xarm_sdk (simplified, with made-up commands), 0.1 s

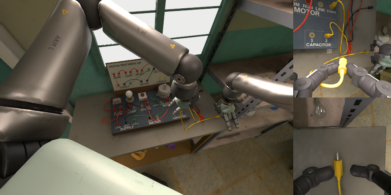R 672 -271 32, 8 -22 -97, -80 -60 7, 22, tips 0 -21 129, 23 102 129, 0 19 131, -23 103 129. L 517 -32 233, 49 -21 -84, 47 -76 46, 5, tips 0 13 144, 23 -87 141, 0 -10 146, -23 -79 145. Base. Head 22 50. Camera 128 28 683, 59 24 -77, 38 -93 0
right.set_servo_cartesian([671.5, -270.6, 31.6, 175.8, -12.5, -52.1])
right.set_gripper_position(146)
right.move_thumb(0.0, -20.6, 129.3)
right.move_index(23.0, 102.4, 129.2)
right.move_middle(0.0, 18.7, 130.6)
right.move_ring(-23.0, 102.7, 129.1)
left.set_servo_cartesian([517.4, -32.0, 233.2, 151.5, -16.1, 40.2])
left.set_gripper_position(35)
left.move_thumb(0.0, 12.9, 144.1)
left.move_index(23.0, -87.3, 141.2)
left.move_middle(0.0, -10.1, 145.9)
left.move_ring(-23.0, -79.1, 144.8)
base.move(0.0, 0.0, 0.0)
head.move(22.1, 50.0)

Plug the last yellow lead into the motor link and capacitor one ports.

right.set_servo_cartesian([671.9, -269.6, 28.9, 175.8, -12.5, -52.4])
right.set_gripper_position(143)
right.move_thumb(0.0, -20.8, 129.3)
right.move_middle(0.0, 18.6, 130.7)
right.move_ring(-23.0, 102.8, 129.4)
left.set_servo_cartesian([517.4, -31.9, 233.3, 151.5, -16.1, 40.2])
left.set_gripper_position(0)
left.move_thumb(0.0, -14.3, 128.8)
left.move_index(23.0, -88.9, 140.4)
left.move_middle(0.0, 28.8, 119.2)
left.move_ring(-23.0, -78.7, 145.0)
base.move(-0.1, 0.0, 0.0)
